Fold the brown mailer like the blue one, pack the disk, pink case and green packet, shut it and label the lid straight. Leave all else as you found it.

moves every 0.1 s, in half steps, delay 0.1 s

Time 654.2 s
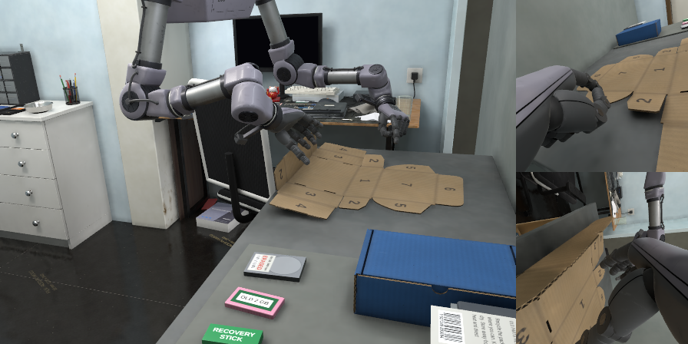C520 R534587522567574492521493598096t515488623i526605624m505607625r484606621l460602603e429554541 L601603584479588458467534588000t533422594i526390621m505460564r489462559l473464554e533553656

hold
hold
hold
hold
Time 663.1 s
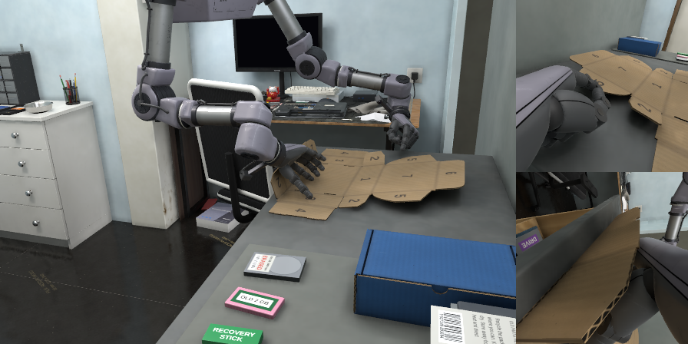C520 R534609522568573491520494598096t515486622i526606624m505607625r484606621l460602603e434555546 L604608580447571455451518585000t533422595i526390622m505460564r489462559l473464554e548548647

Rt516517504 L524516488522482499500
L521522478522486499500
Rt516518504 L515524477520488499500
L506514487
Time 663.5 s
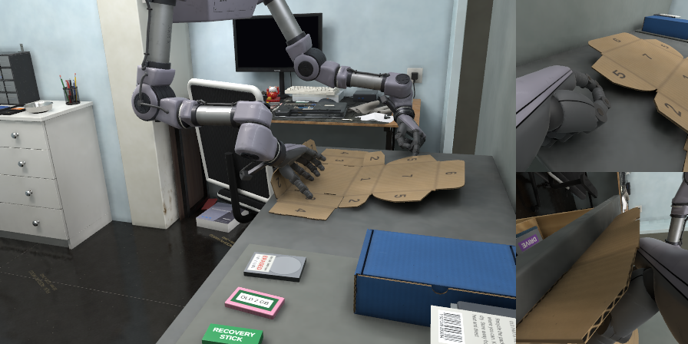C520 R534609522568573491520494598096t515486622i526606624m505607625r484606621l460602603e434555546 L609612576451578460442505581000t533422595i526390622m505460564r489462559l473464554e548548641

Rt516518504 L500504498504498499500
Rt516519504 L499502504
hold
L496502499
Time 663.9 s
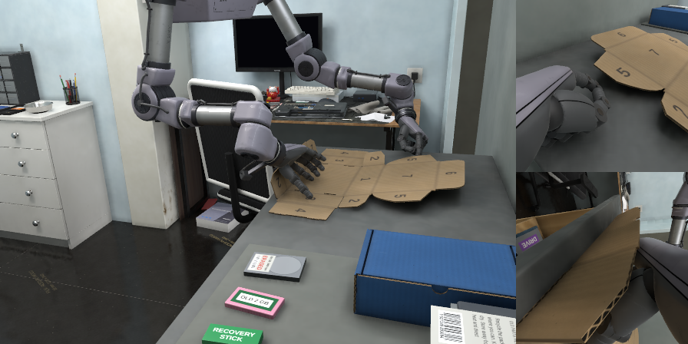C520 R534609522568573491520494598096t515486622i526606624m505607625r484606621l460602603e434555546 L609612576452579461441504581000t533422595i526390622m505460564r489462559l473464554e548548640

Rt516520505 L490502487
L484502476
Ri499485504 L483504472
Rt516520505 L484504474498500500500
